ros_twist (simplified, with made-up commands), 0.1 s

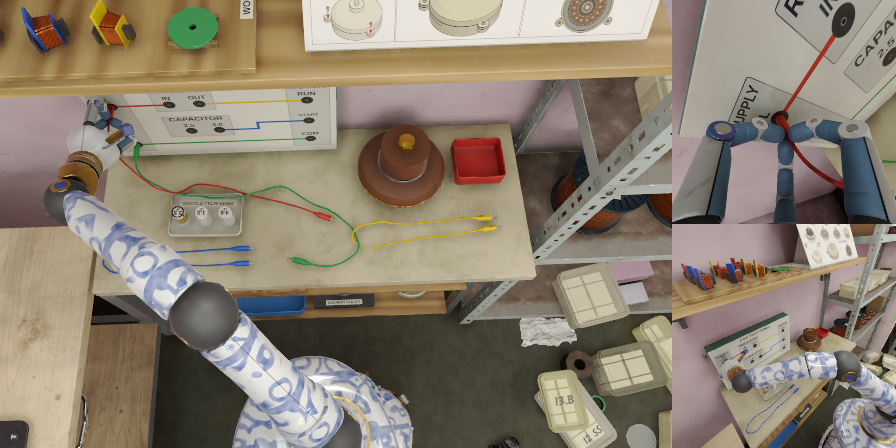R 700 355 207, 91 -9 -41, -41 3 -91, 7, tips 0 -8 130, 12 7 129, -9 7 129. Base. Camera 56 -16 1129, 36 -4 -93, -13 -99 -1

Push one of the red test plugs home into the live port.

twist: {linear: {x: -0.047, y: -0.003, z: 0.000}, angular: {x: 0.00, y: 0.00, z: 0.00}}
gripper: {position: 0.000}
thumb: {thumb_x: 0.000, thumb_y: 0.000, thumb_z: 0.000}
index: {index_x: 0.000, index_y: 0.000, index_z: 0.000}
middle: {middle_x: 0.000, middle_y: 0.000, middle_z: 0.000}
cmd_vel: {linear: {x: 0.000, y: 0.000}, angular: {z: 0.00}}
